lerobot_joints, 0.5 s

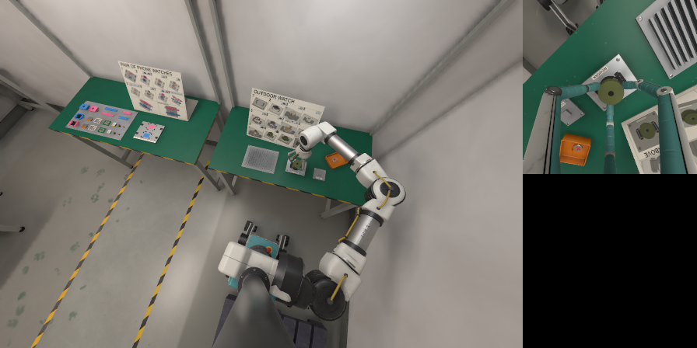R joints 100 24 -104 77 -84 79 -156, 609 -32 808, 0 0 -100, 88 47 0, 45, tips 0 -27 199, 26 16 199, -25 15 199. Torso joints 265. Camera 129 14 1763, 33 13 -93, 35 -94 0
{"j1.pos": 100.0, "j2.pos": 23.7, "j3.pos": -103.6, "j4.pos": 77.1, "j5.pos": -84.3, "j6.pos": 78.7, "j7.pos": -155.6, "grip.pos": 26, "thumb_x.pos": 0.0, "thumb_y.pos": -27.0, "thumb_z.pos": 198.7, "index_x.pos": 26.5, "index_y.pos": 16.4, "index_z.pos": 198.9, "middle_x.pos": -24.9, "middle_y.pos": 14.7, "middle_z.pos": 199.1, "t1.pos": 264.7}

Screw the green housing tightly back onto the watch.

{"j1.pos": 99.2, "j2.pos": 23.5, "j3.pos": -103.8, "j4.pos": 76.7, "j5.pos": -84.8, "j6.pos": 78.4, "j7.pos": -158.9, "grip.pos": 17, "thumb_x.pos": 0.0, "thumb_y.pos": -6.7, "thumb_z.pos": 193.4, "index_x.pos": -2.3, "index_y.pos": -0.6, "index_z.pos": 188.9, "middle_x.pos": 2.2, "middle_y.pos": -1.9, "middle_z.pos": 188.5, "t1.pos": 264.7}
